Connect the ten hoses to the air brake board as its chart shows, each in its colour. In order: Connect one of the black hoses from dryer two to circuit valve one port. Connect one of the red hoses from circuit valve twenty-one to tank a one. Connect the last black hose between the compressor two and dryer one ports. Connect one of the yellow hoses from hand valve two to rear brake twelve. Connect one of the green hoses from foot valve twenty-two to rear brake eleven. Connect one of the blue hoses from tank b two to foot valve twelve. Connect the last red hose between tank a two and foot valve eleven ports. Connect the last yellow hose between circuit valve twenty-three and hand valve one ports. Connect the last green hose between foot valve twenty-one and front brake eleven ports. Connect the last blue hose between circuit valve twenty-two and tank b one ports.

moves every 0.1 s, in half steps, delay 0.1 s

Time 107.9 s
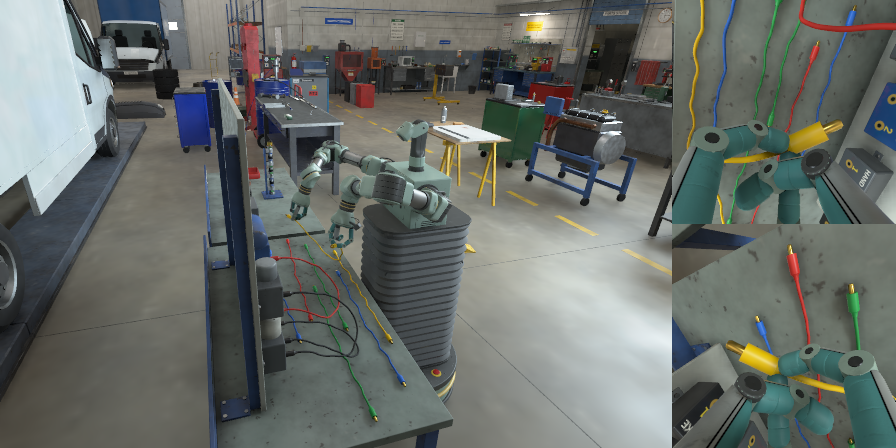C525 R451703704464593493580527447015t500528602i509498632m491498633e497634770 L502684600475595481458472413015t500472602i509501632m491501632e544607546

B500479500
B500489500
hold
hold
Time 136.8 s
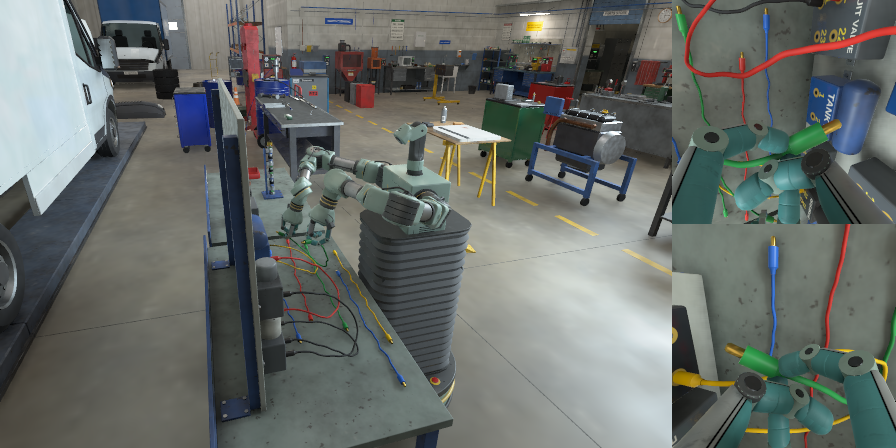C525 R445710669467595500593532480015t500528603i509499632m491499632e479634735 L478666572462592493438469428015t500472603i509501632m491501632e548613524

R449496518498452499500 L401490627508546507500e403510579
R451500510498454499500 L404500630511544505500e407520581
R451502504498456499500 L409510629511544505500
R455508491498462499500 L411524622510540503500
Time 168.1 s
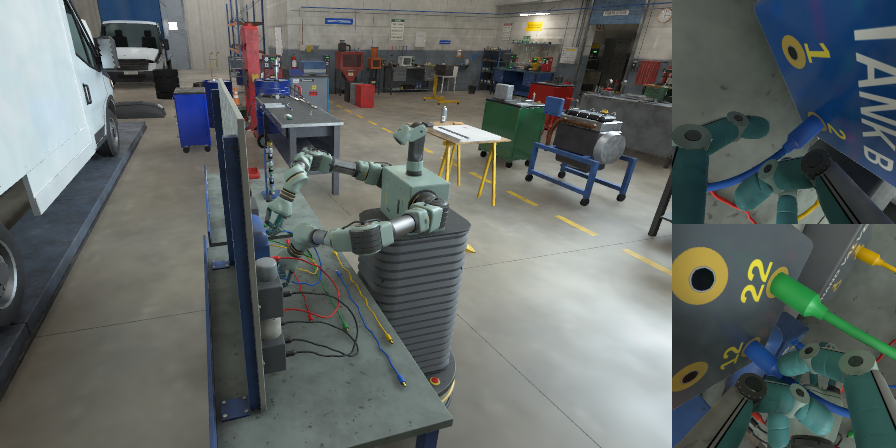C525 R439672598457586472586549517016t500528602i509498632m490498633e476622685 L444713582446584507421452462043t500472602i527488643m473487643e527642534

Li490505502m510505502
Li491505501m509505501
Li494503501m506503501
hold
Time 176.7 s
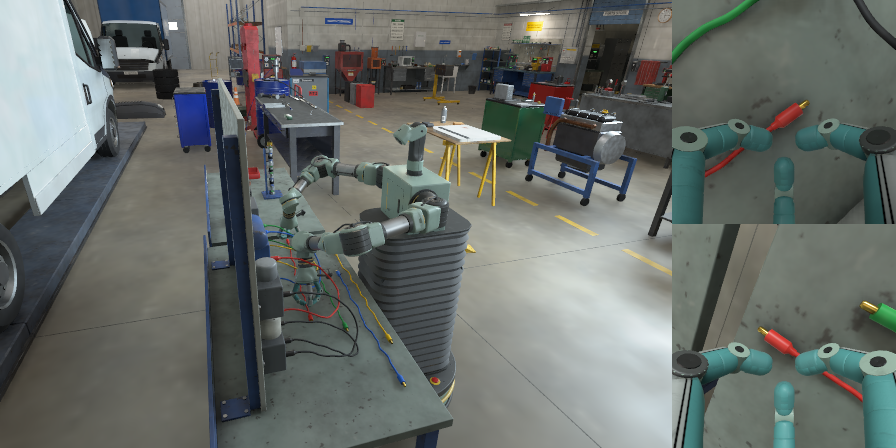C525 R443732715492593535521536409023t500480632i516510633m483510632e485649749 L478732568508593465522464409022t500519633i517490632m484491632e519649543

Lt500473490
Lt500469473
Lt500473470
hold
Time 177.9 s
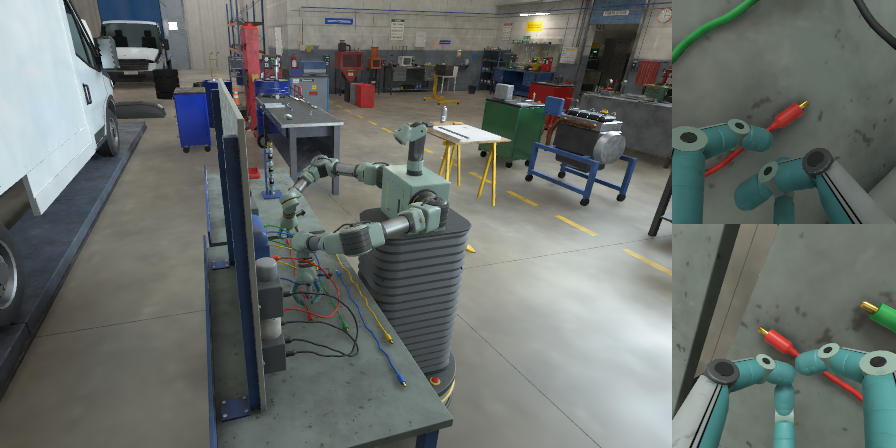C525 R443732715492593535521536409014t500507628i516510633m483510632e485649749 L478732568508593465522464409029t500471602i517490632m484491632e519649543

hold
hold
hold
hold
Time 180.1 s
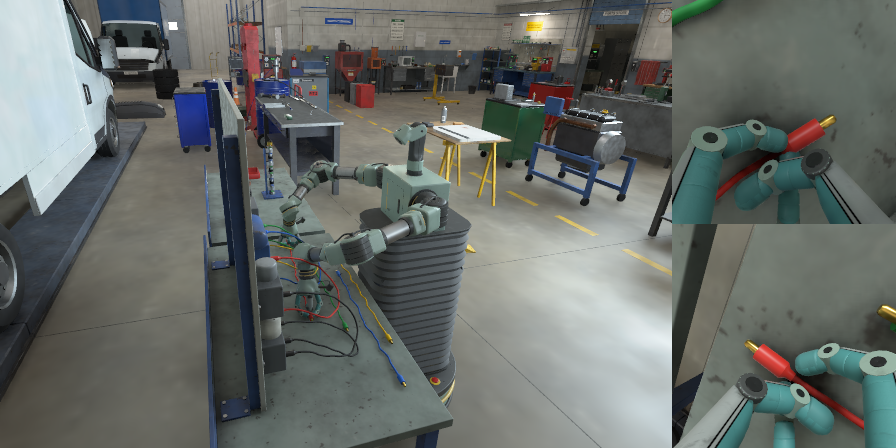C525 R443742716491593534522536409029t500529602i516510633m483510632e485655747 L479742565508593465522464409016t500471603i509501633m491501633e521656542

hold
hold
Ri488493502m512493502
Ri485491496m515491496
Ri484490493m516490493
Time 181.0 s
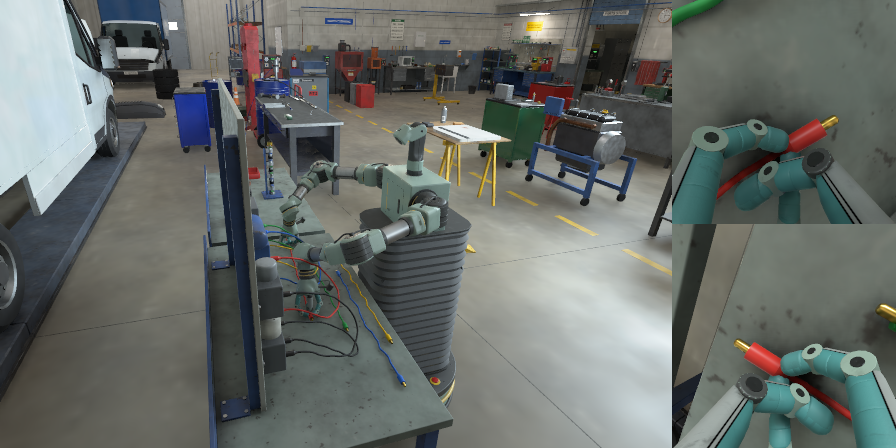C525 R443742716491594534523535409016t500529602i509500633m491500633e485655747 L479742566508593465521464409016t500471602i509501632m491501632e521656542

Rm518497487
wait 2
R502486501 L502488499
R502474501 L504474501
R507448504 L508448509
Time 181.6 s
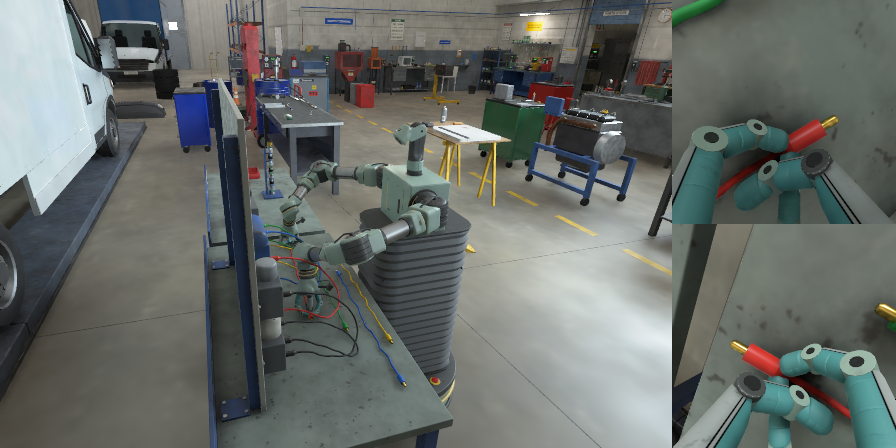C525 R443742716491594534523535409016t500529602i509500633m491500633e485655747 L479742566508593465522464409016t500471602i509501632m491501632e520656542

R514428508 L516428517
R537418517 L543418530
R561422525 L576422540
R591436530 L615436547
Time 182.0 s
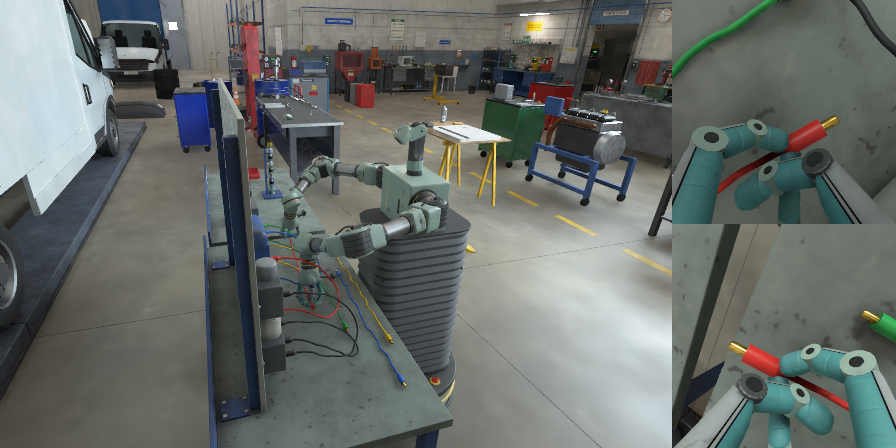C525 R446731717491594534522535409015t500529602i509499632m491499632e487650750 L482732569508593465522464409015t500471603i509501632m491502632e521650541

R610448531 L639450550
R614454524500496500500e535490542 L646456548500502500500e516476480
R605454511500492500500 L636454541500508500500
R578440477499480502500 L599438526501520498500
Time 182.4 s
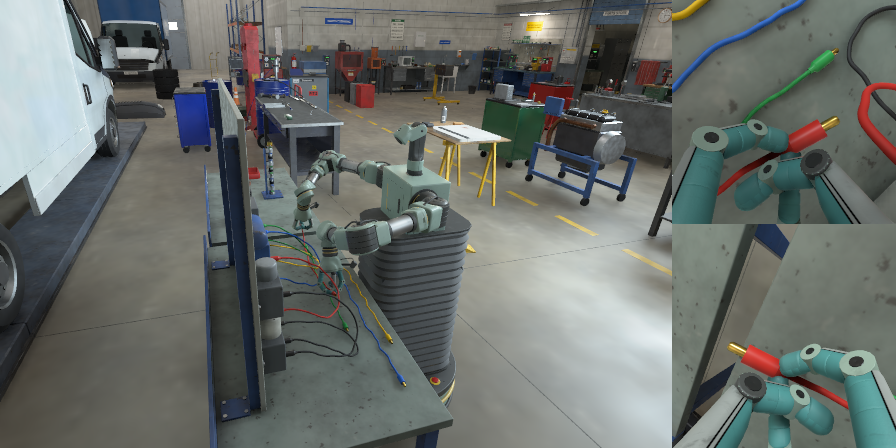C525 R462723722491593534523536410015t500529602i509499632m491499632e495646761 L503723577507593465521464409016t500471602i509501632m491502632e524645537

R549428442497466503500e491460487 L555424510501532498500
R517412403496452505500 L512408495502542499500
R497406378496444507500 L481398486502550499500
R485404364494440507500 L462394482502554499500
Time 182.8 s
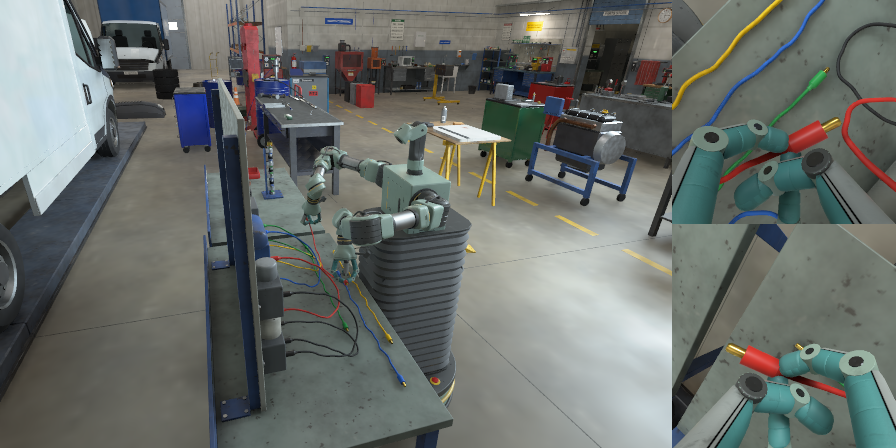C525 R469712712482594530539535415015t500528602i509499632m491499632e496640762 L512711579501594465505465407015t500471602i509501632m491502632e526636535

R480406358494440507500 L453396482502558499500
R477410355492440506500 L448402480502558499500
R475414353492442506500 L442406478502556501500
R475418348490442505500 L439412475500556500500
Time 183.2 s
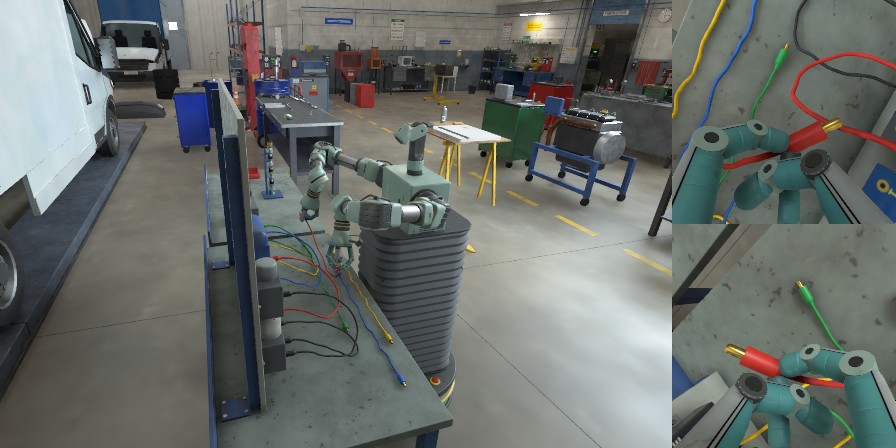C525 R465697690470594519564534431015t500529602i509499632m491499632e487631749 L504695576491594468475466409015t500471603i509501632m491502632e532622533

R475420348491442503500 L435416474500556500500
R475424346491442503500e468458405 L433420472501556498500
R475426346491442503500e474458406 L431422471502556499500
R477426347489442503500e478464406 L432426469502556501500
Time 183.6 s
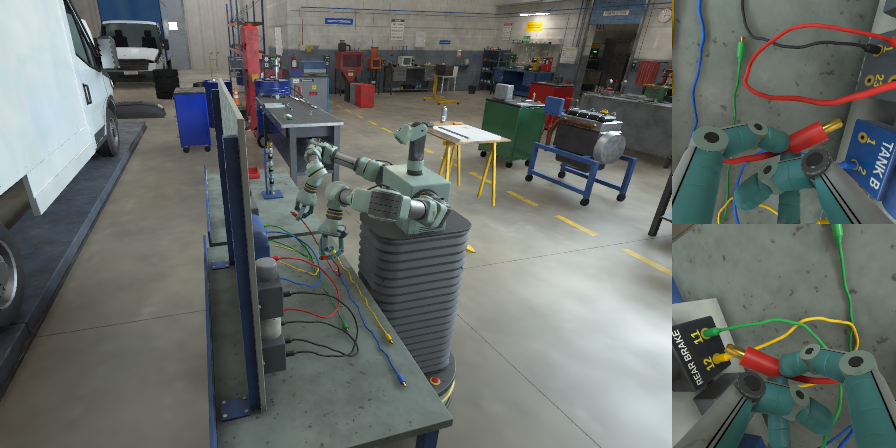C525 R461685665465594504582533453015t500529602i509499632m491499632e481624734 L492682572482594472448467421015t500471602i509501632m491502632e539613530

R477426347489442501500e480474406 L430430469502556501500
R479426347489442501500 L429434466500554500500
R479428347489442501500 L427438464500554500500
R477430347490442499500 L426444461500554500500
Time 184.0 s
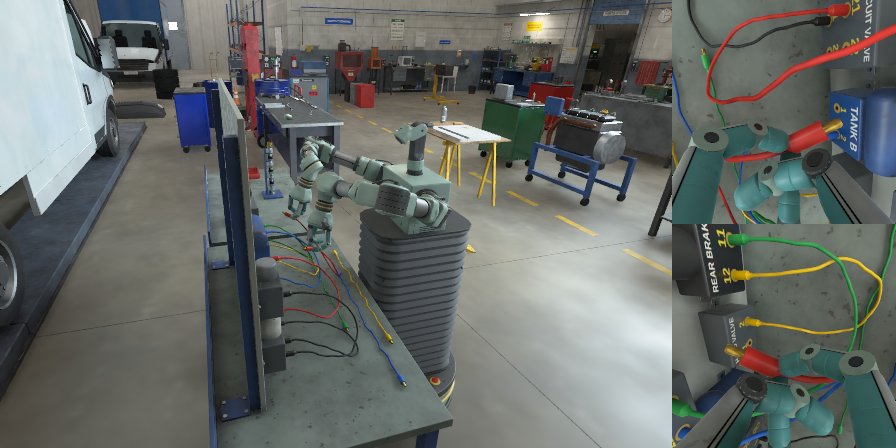C525 R457674639466593488593531480015t500529602i509499632m491499632e478618719 L481671567475595480427468440015t500471603i509501632m491502632e544609529

R477430347490444499500 L427452457501552498500
R471434353490448499500 L429466451501546498500
R465440366490452499500 L434482449500540500500
R462456397492464498500 L445496454500530500500
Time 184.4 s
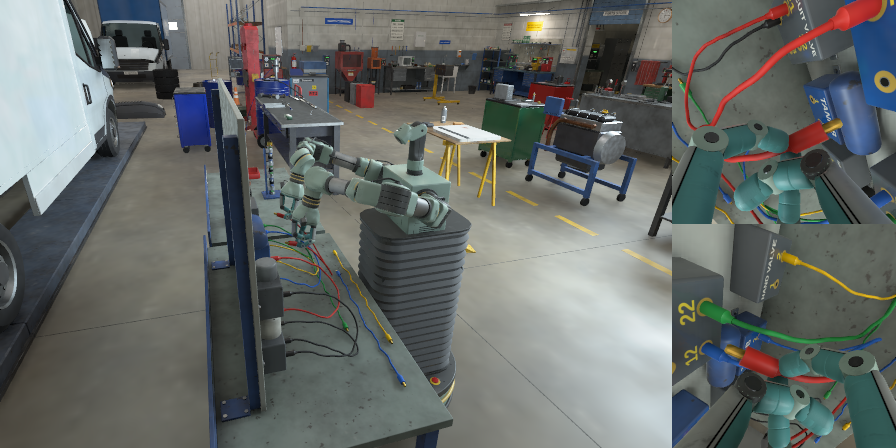C525 R453663614473593474595530508015t500529602i509499632m491499632e476615702 L468664560472595488413470462015t500471602i509501632m491502632e545608529

R466468427494476498500 L461504463499520502500
R478482462 L479504479
R489490486498494501500 L492502491
hold
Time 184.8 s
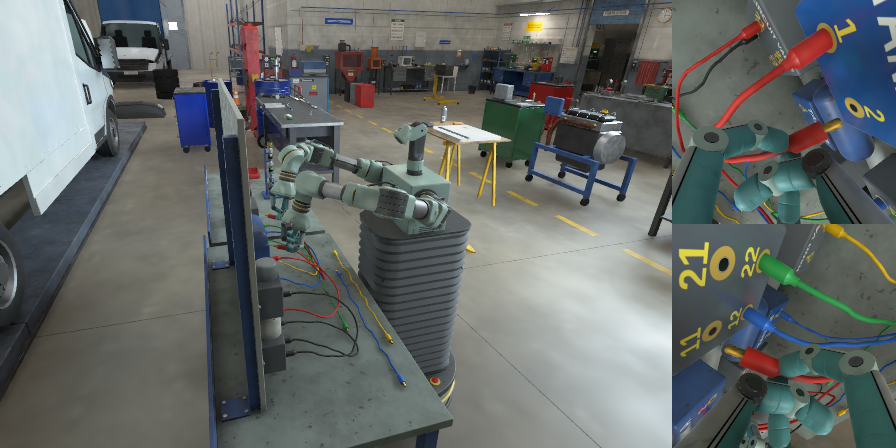C525 R447658601478592468594529520015t500528602i509499632m491499632e477615689 L462665554470595491409469472015t500471602i509501632m491502632e543610528

hold
hold
hold
hold
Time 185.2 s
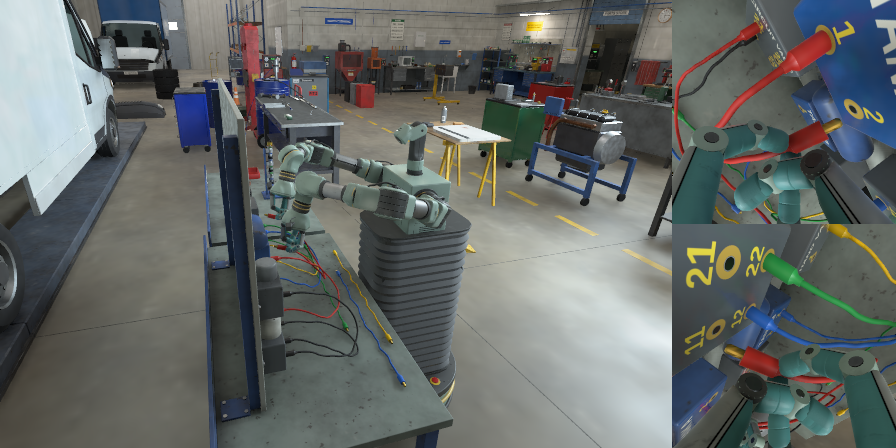C525 R447658602478592467593530521015t500529602i509499632m491499632e477615689 L462665554470595491409469472015t500471603i509501632m491502632e543611528

hold
R502498507 L502496507
hold
hold
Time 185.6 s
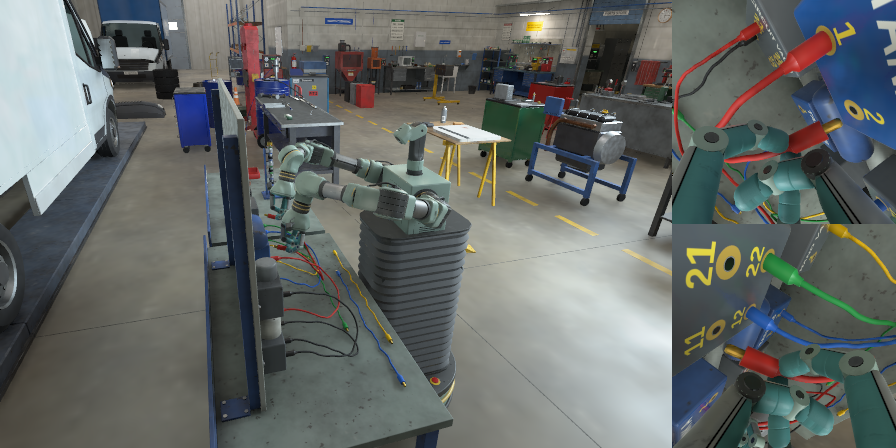C525 R447658602478592467593530521015t500529602i509499632m491499632e477615689 L462665554470595491409469472015t500471602i509501632m491502632e543611528

hold
hold
hold
R495504496 L493504502
R486510490 L482512503
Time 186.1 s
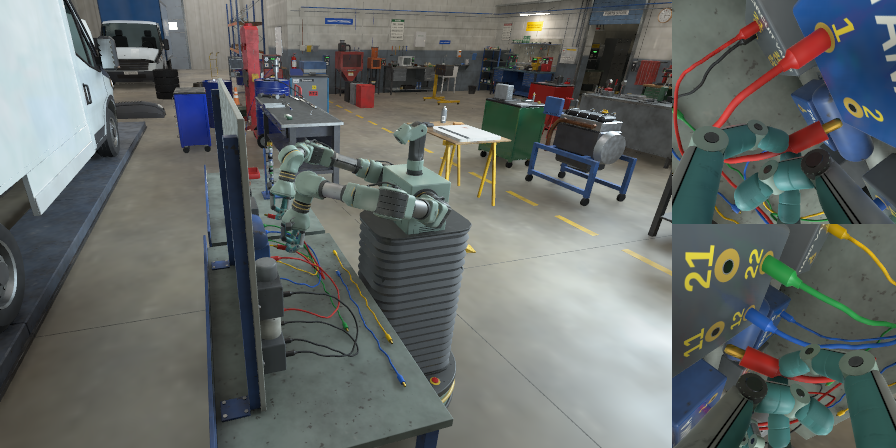C525 R447658602478592467593530521015t500529602i509499632m491499632e477615689 L462665554470595491409469472015t500471603i509501632m491502632e543611528

R479516485 L474518505
R478516483 L470518503
R482514484 L474514505
R486508485 L478510504
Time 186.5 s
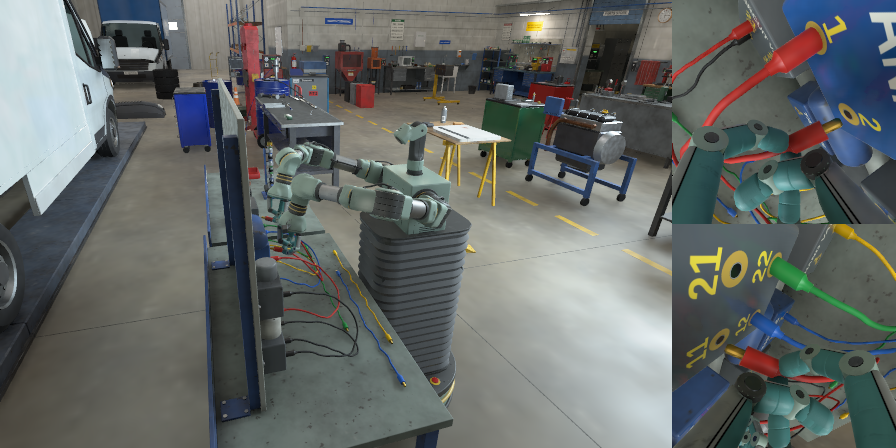C525 R444661600478592467593530521015t500529602i509499632m491499632e477617686 L458668554470595491409469472015t500471602i509501632m491502632e540612530

R488504490 L484504504
R489498495 L487500500
hold
hold
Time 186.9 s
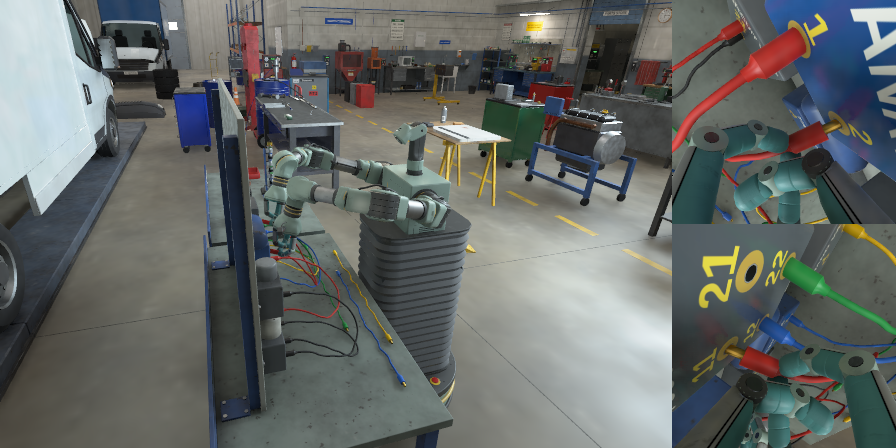C525 R442662597478592467593530521015t500528602i509499632m491499632e477618683 L455669554470595491409469472015t500471602i509501632m491502632e537613532

L498496501
hold
hold
hold
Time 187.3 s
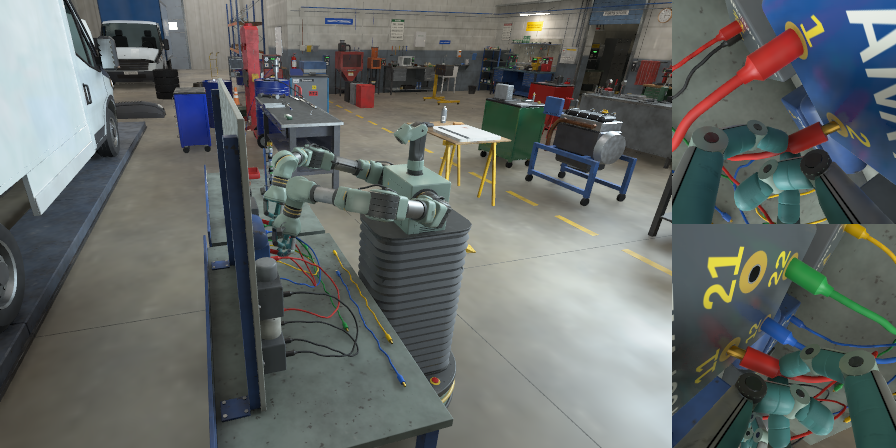C525 R441662597478592467593530521015t500529602i509499632m491499632e477618683 L454669554470595491409469472015t500471602i509501632m492501632e537614532

hold
R500490506498502508500 L502488501498500508500
R500482508495506517500 L502480501495500515500
R497472510492508527500 L501472498493500525500
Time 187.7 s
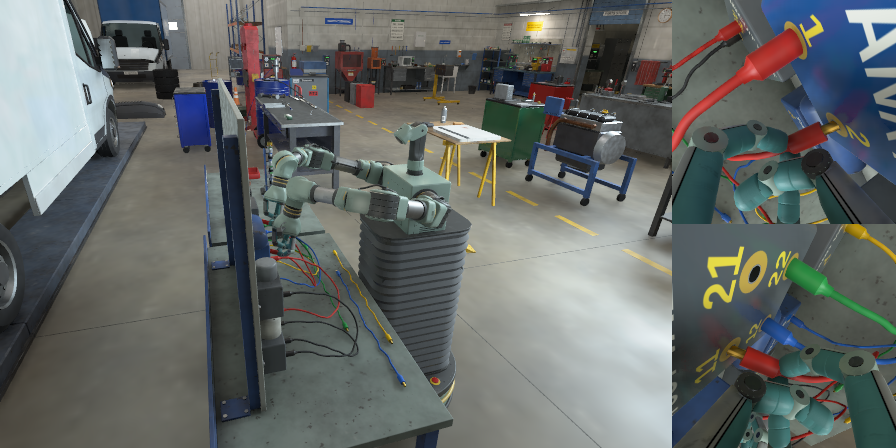C525 R441662597476592467593531520015t500528602i509499632m491499632e477618683 L454669554469595491410468472015t500471602i509500632m492501632e537614532

R491466508491510531500 L497466497491500531500
R481470507490508526500 L485470493491500529500
R468478503492506520500 L471476491494500521500
R454488499 L460486488496500513500
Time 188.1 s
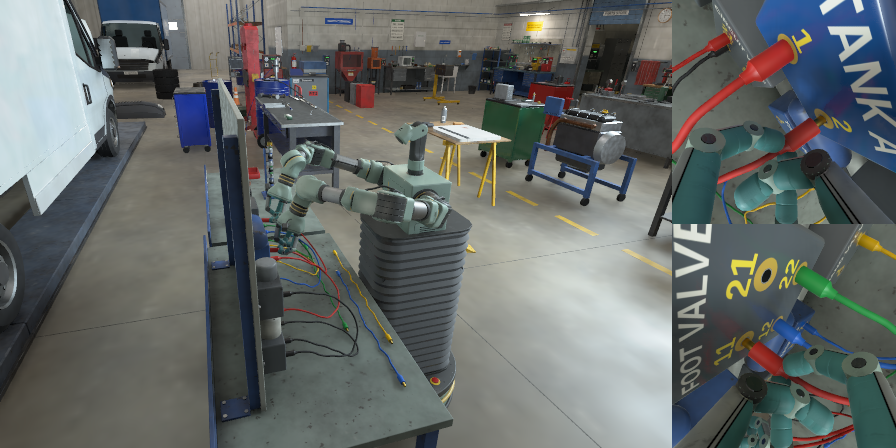C525 R440658598462586465588545515017t500529602i510503634m490502634e477616687 L454665553456589487415454474016t500471603i510497634m491498634e541613528

R451496498 L453494488
R451494498 L455492489m519509484
R456494499 L458492487m519511484
R462492501 L462492488
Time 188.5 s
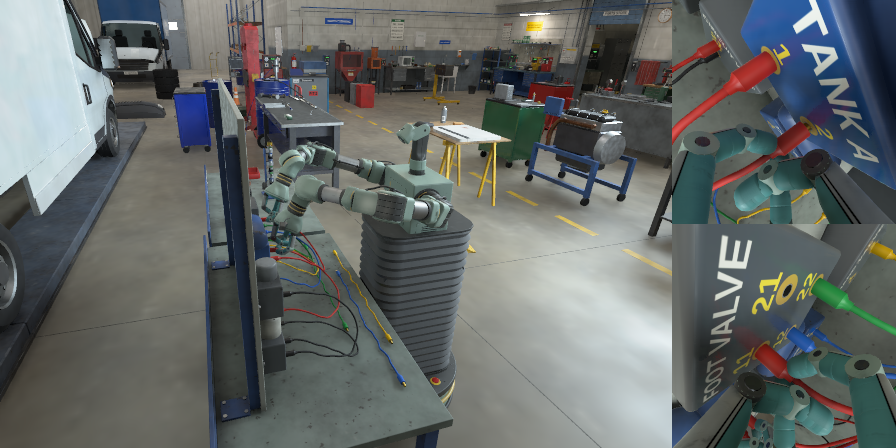C525 R437657597460584464587548514019t500529602i510507635m490507635e477618686 L451664552454588487416452474022t500471602i510490635m491490635e540614529

R466492502 L466490490
hold
R468494503
hold
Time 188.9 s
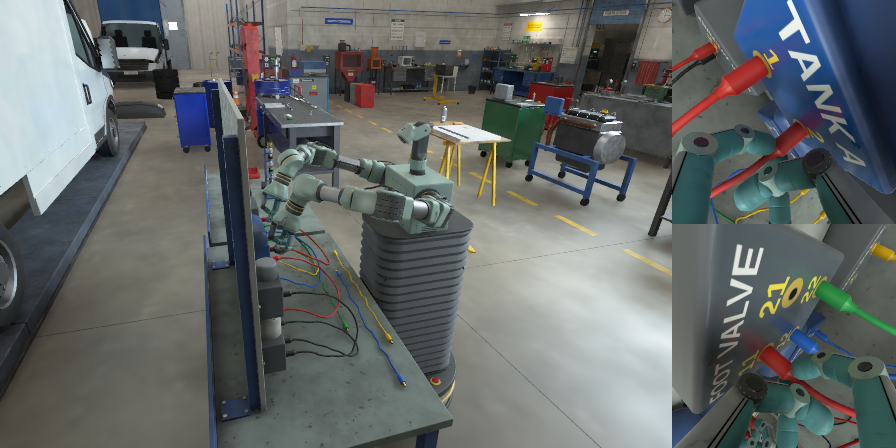C525 R436657597460584464587547514022t500528602i510510635m490510635e477618685 L450664552454588487416452474023t500471602i510489635m491489635e539614530

hold
hold
hold
R480498502 L483500495
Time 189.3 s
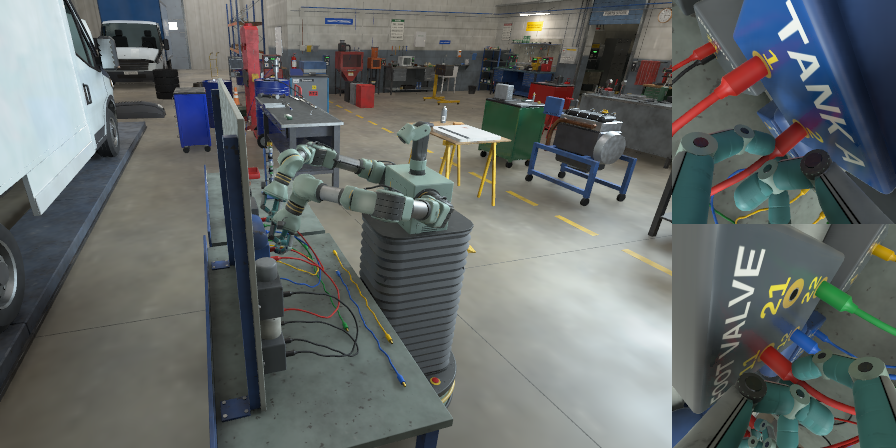C525 R436657597460584464587547514023t500529602i509511635m490511635e477617685 L449663552454588487416452474023t500471602i511489635m491489635e538614530

R491502503 L494504498
R505506504 L508508502e518494489
R515508505 L517510505
R517506507 L519508508
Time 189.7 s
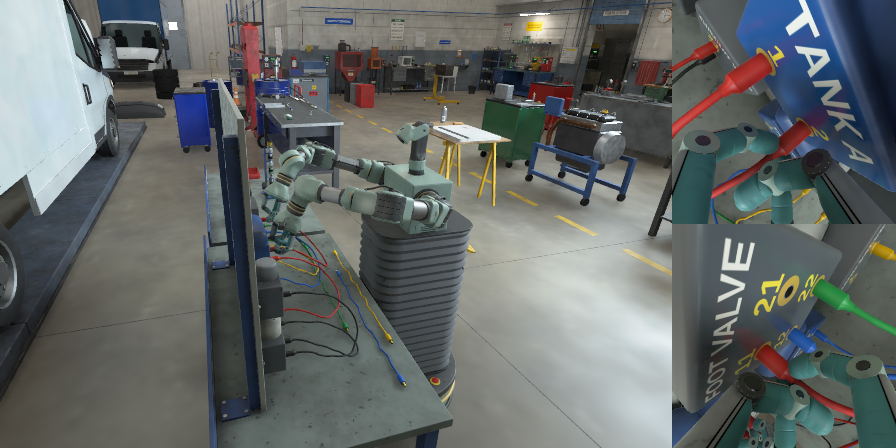C525 R437657597459584464587548513019t500528602i509506634m490506634e477617686 L450664553453587486417451474019t500471602i511494634m491494634e540614529

R517502507 L517504507
L513500506
hold
L509496505
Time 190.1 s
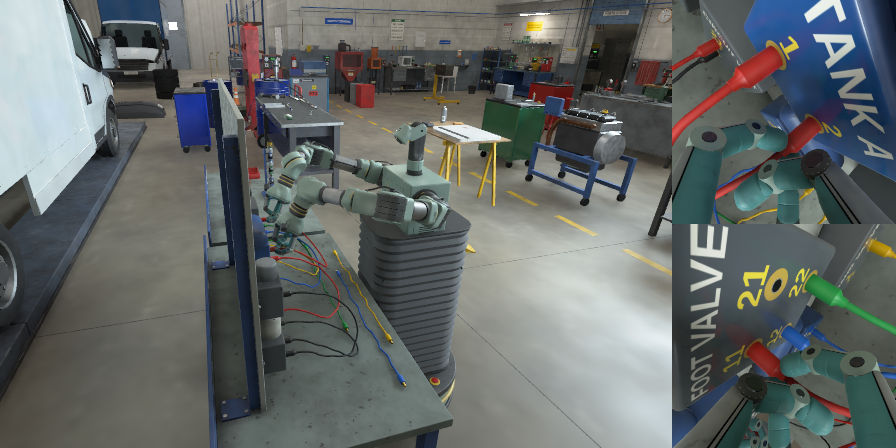C525 R438659597459584464587548513016t500529602i509500633m490499633e476617688 L452666553452587486417450475016t500471603i510501632m491501632e542613528

R507494506
hold
hold
hold
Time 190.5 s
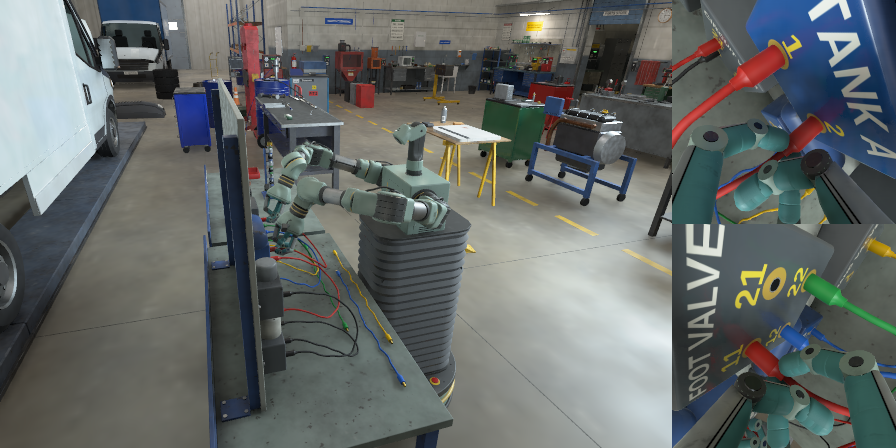C525 R439659598459584464587548513016t500529602i509499632m490498633e477617688 L452666553452587486417450475016t500471602i510502632m491502632e543613527

hold
hold
hold
Li485501491m515501490
Li518489506m482489506
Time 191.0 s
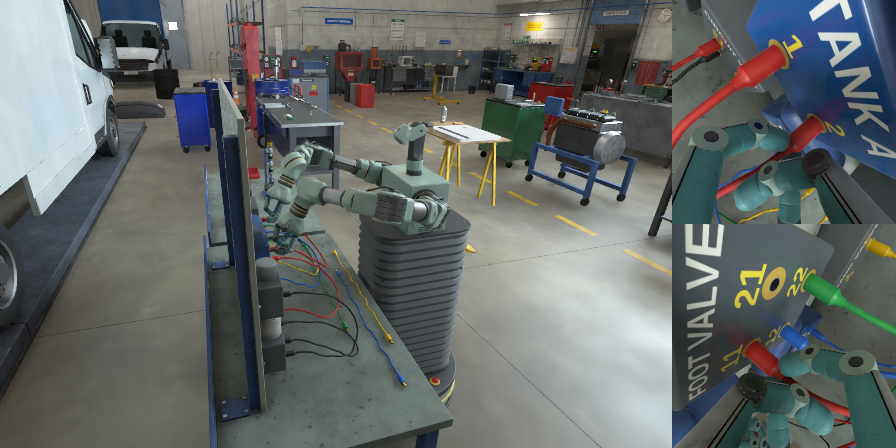C525 R439659598459584464587548513016t500529602i509499632m490498633e477617688 L452666553452587486417450475016t500471603i510502632m491502632e543613527

Li522482512m478482512
Li521480511m479480511
Li506492507m493492507
Li494501504m505501504
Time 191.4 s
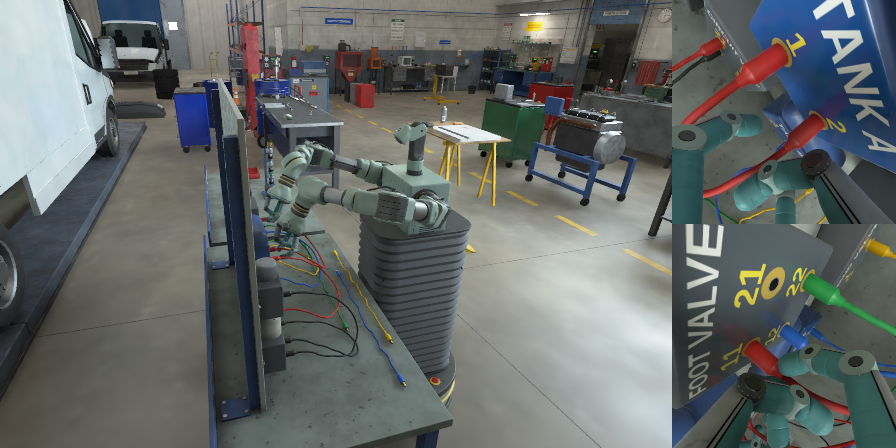C525 R439659598459584464587548513016t500529602i509498632m490498633e477617688 L453666553452587486417450475047t500471602i530484643m471484643e543613527

Li490506502m509505502
Li491505501m509505501
hold
Li497501500
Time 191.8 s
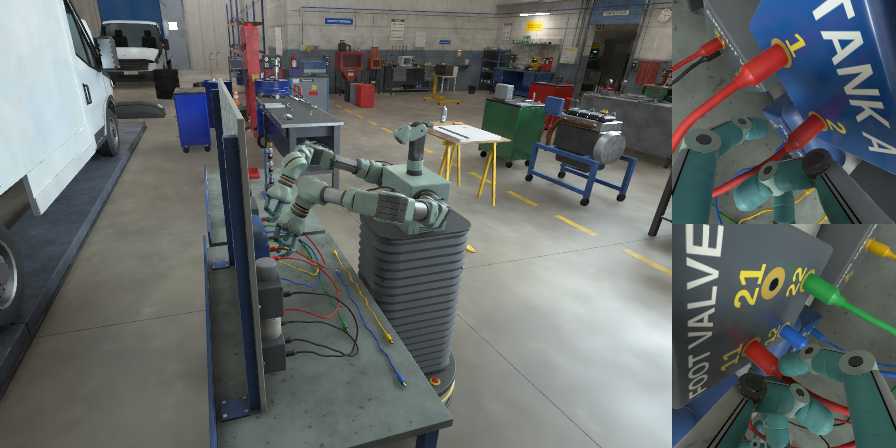C525 R439659598459584464587548513016t500528602i509499632m490498633e477617688 L453666553452587486417450475034t500471602i521489646m480489646e543613527

hold
hold
Ri516509505m484509505
Ri523517512m478518511
Ri522519511m478520511
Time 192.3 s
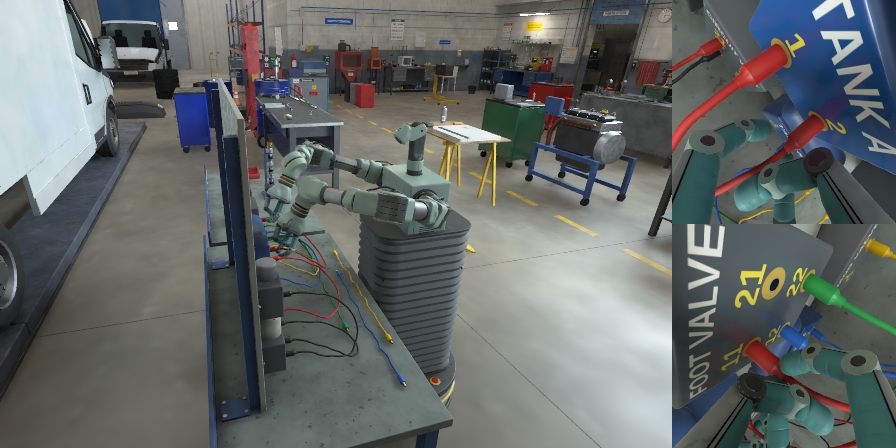C525 R439658598459584464587548513022t500529602i514502634m485502635e477617688 L453666553452587486417450475032t500471602i519489646m481490646e543613527

Ri509510507m491510507
Ri495500504m505499504
Ri490495502m510495502
Ri491495501m510495501
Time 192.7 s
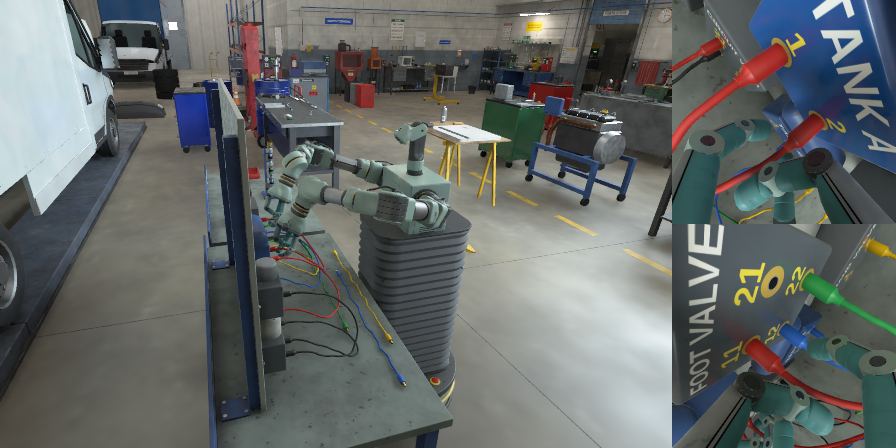C525 R439658598459584464586549513044t500529602i526515646m473514646e477617688 L453666553452587486417450475032t500471602i519489646m481490646e543613527

Ri494497500
hold
Rm502499500
hold
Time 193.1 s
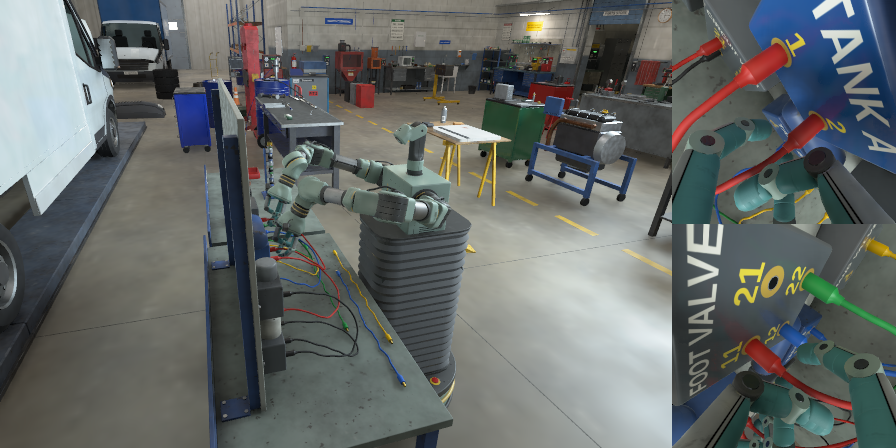C525 R439658598459584464586548513032t500529602i519511646m481511646e477617688 L453666553452587486417450475032t500471602i519489646m481490646e543613527

hold
hold
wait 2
R507490506 L507488504
R511478512 L513476506
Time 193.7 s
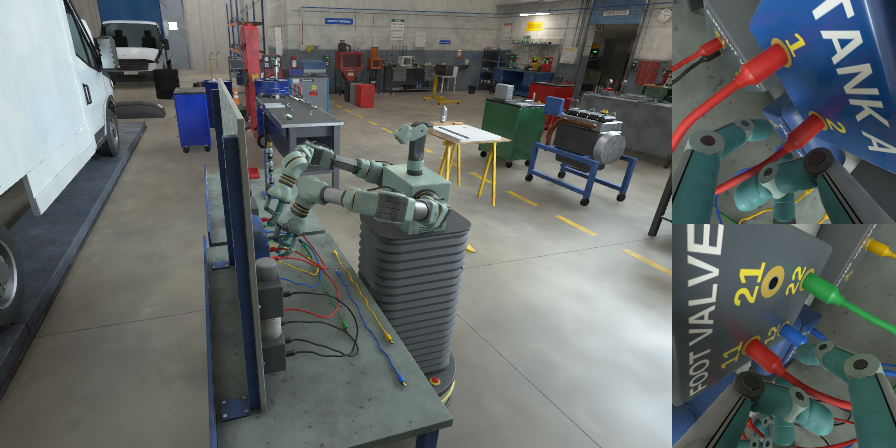C525 R439658598459584464586548513032t500529602i519511646m482510646e477617688 L453666553452587486417450475032t500471602i519489646m481490646e543613527

R525460522 L528458511
R538446532500502500500 L543444515
R553452552502506499500 L564446523501494498500
R562468571502514499500 L579460530501486496500
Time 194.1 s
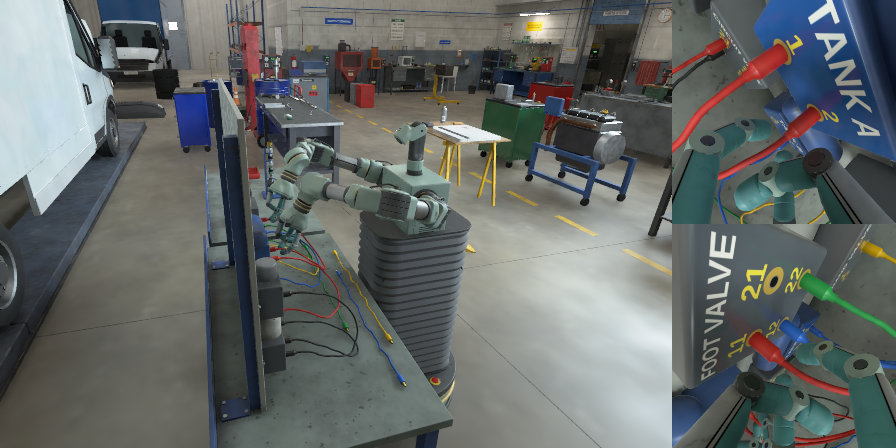C525 R442654600458583464586549513031t500528602i519511646m482510646e478613691 L456661554452587486417450475032t500471603i519489646m481490646e546610527

R562504598505526497500 L587490537502476494500
R557534617507536498500 L590518540502466494500
R550558632509542497500 L592538542502458492500
R548570640510546495500 L593548545502454492500
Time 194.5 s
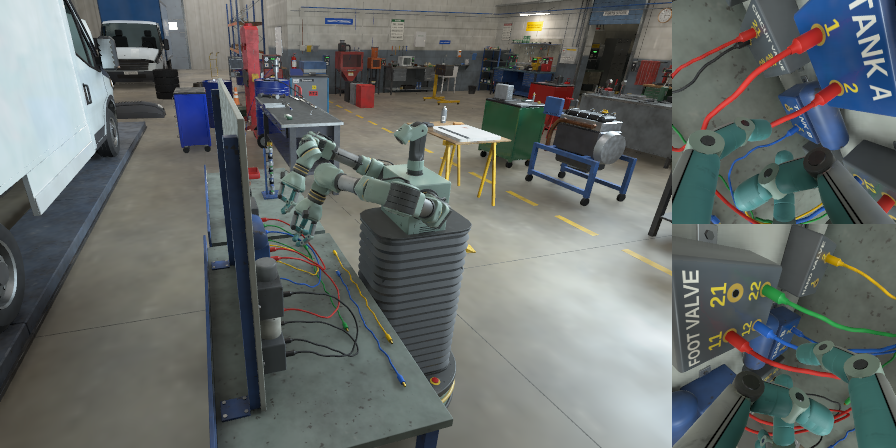C525 R451652614455584470588548504031t500529602i519511646m482510646e479608701 L469657559455588482419452465032t500471602i519489646m481490646e551606526

R547576644508548494500 L593550545504452493500
R544578645508550494500 L593552545504450493500
R542578644508552494500 L593556545506450493500
R539580641509552492500 L589560544506450493500
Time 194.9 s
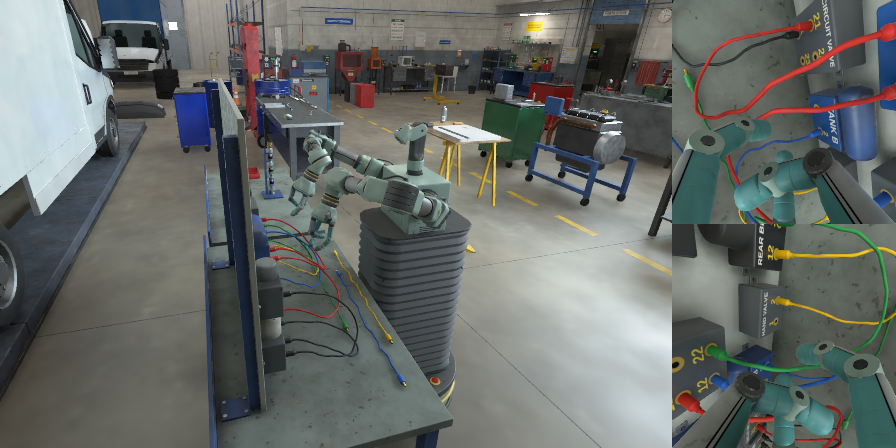C525 R459664637452587486587546483031t500529602i519511646m482510646e480610714 L484666565465590473430456445032t500471602i519489646m481490646e549605527

R534578636509552492500 L582564539506452493500e461518518
R530576624507548492500 L574564533506454493500
R524560601506538493500 L557554526504464495500
R518544572504528495500 L543540517503474497500
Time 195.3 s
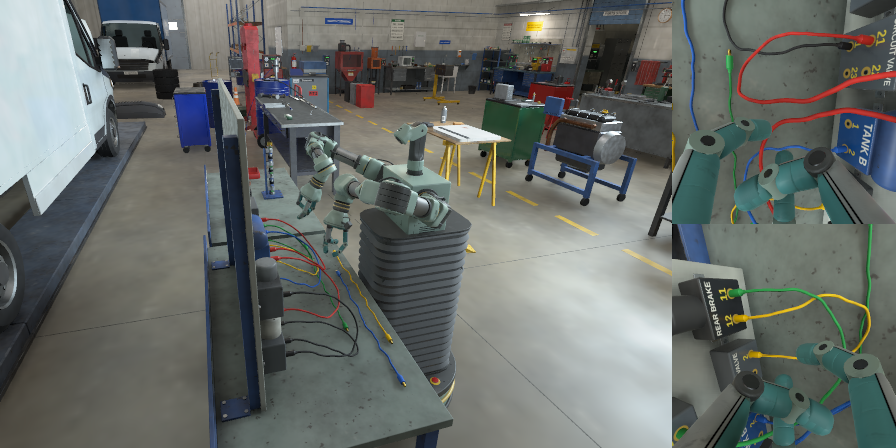C525 R464677659454589504581544460031t500529602i519511646m482510646e481615725 L498676572476592468446460426032t500471602i519489646m481490646e544607530

R513524541503516497500 L524524511502484499500
R507510519
hold
hold
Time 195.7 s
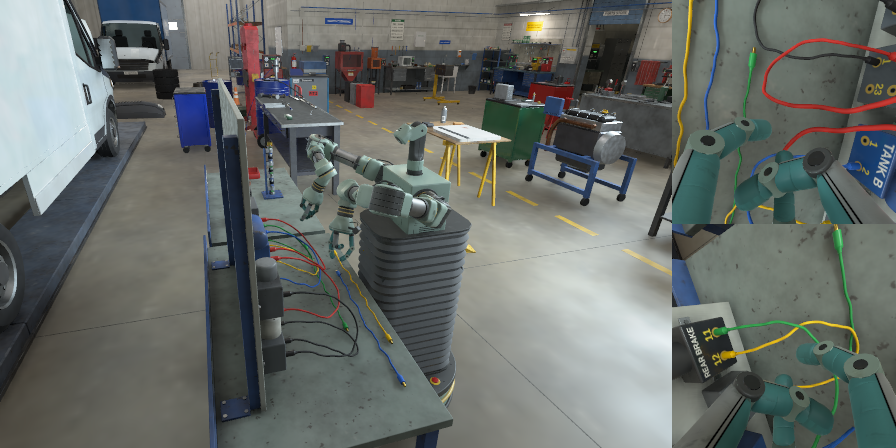C525 R466683669457590510576543451031t500529602i519511646m482510646e481618731 L503682574481592467455461420032t500471602i519489646m481490646e540610531

hold
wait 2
R502498499 L502496499
hold
hold
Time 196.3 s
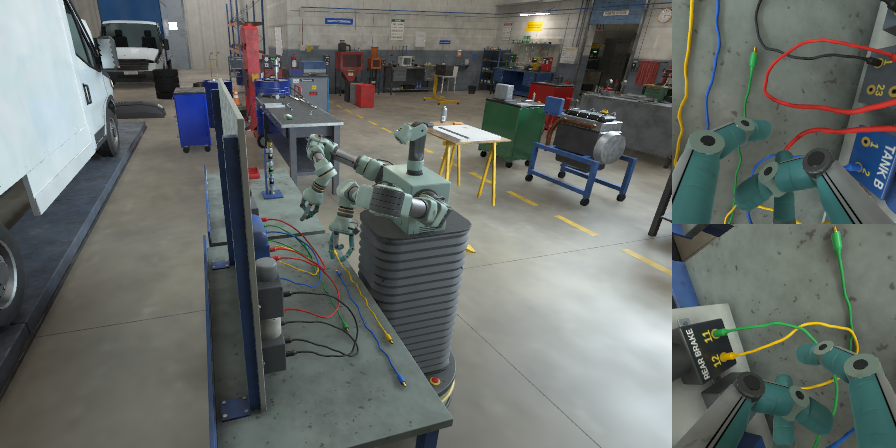C525 R466683669457590511576543451031t500529602i519511646m482510646e481618731 L503682574481592467455462419032t500471602i519489646m481490646e540610531

hold
hold
L502498501 B499503500
B498513500
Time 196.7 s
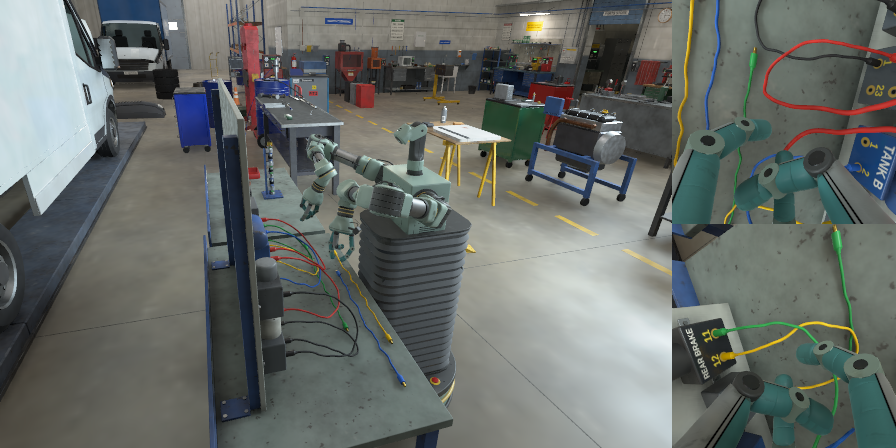C525 R466683669457590511576543451031t500529602i519511646m482510646e481618730 L503682574481592467455462419032t500471602i519489646m481490646e540610531

B495528500
R507494492 B493543500
B491554501
B490562501
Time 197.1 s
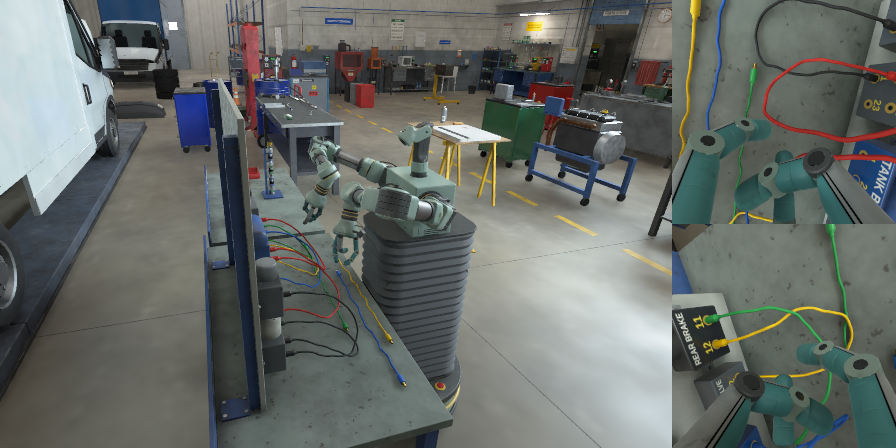C525 R471684659457590510576542451031t500529602i519511646m482510646e485618721 L508682564481592466455461420032t500471602i519489646m481490646e545610522

B489564501
B489561500
B490554500
B492543500
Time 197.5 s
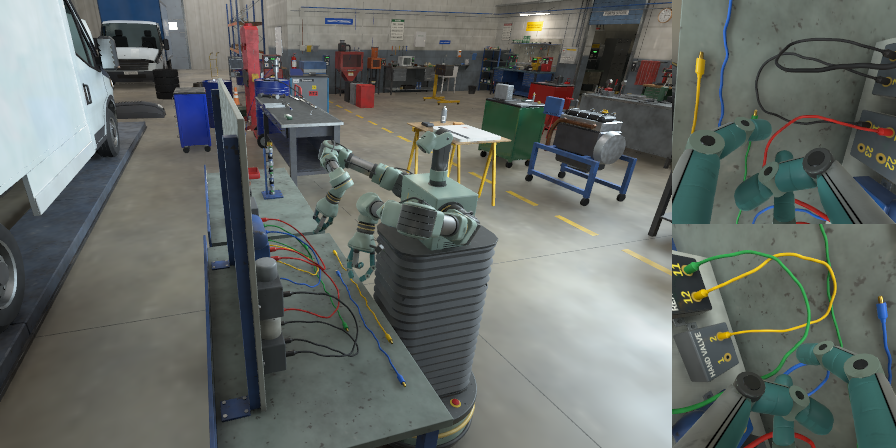C525 R484683634457589511576543452031t500528602i519511646m482510646e496618699 L520682539481592467455462419031t500471603i519489646m481490646e556610499

B495530501
B498515501
hold
hold
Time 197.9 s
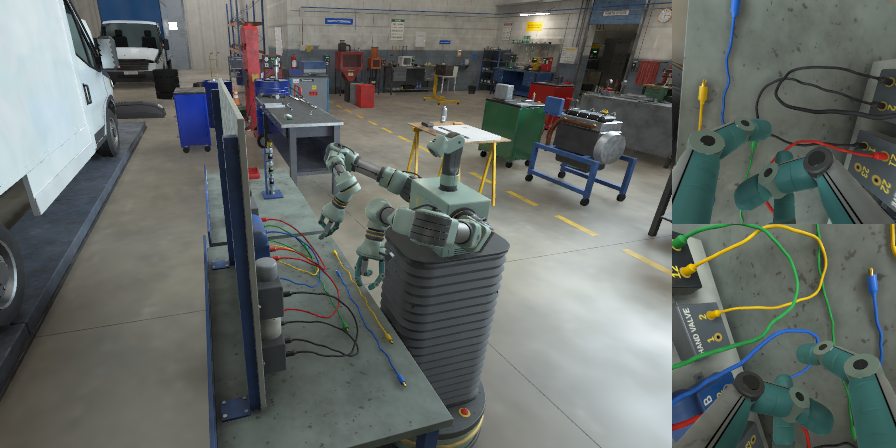C525 R488683624457589511576543452031t500529602i519511646m482510646e503618687 L526682529481593467455462419032t500471602i519489646m481490646e562610487

hold
hold
hold
hold
